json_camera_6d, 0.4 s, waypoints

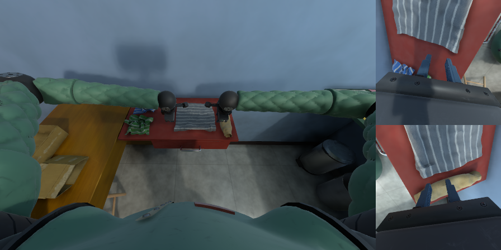R 183 -45 754, 1 30 95, 1 -95 30, 35. L -94 -47 758, 0 29 96, -2 96 -29, 35. Base. Head 0 52. Camera 1434, 0 -61 -79
{"right": {"position": [0.183, -0.045, 0.754], "rotation": [-1.000, -0.008, 0.011, 0.010, -0.954, 0.298], "gripper": 0.035}, "left": {"position": [-0.094, -0.047, 0.758], "rotation": [1.000, 0.015, -0.009, -0.017, 0.956, -0.294], "gripper": 0.035}, "base": [0.000, 0.000, 0.000], "head": [-0.001, 0.900]}

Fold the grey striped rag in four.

{"right": {"position": [0.187, -0.179, 0.844], "rotation": [-1.000, 0.006, -0.007, -0.009, -0.784, 0.620], "gripper": 0.035}, "left": {"position": [-0.095, -0.181, 0.847], "rotation": [1.000, 0.014, -0.012, -0.019, 0.788, -0.615], "gripper": 0.035}, "base": [0.000, 0.000, 0.000], "head": [0.001, 0.899]}
